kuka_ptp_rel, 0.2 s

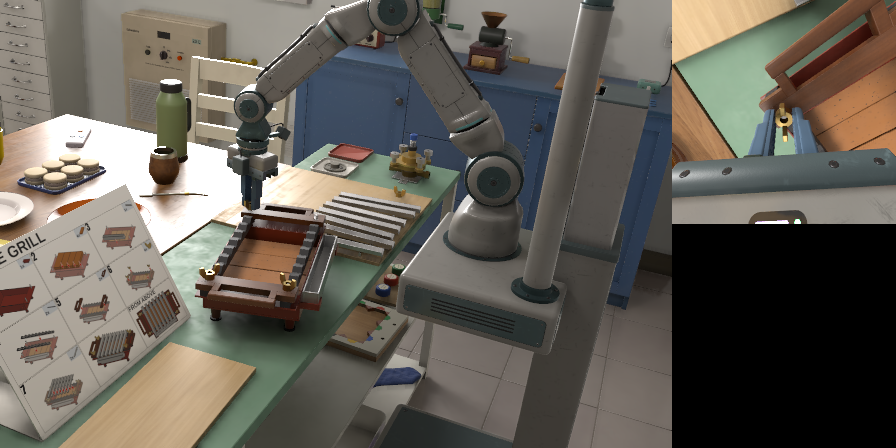R joints -11 32 2 103 -2 44 -61, 556 105 134, 0 0 -100, -96 27 0, 18. Torso joints 501. Base. Camera -164 1429 802, 33 -84 -43, -92 -39 7

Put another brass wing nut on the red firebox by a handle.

GRIP(43.5)
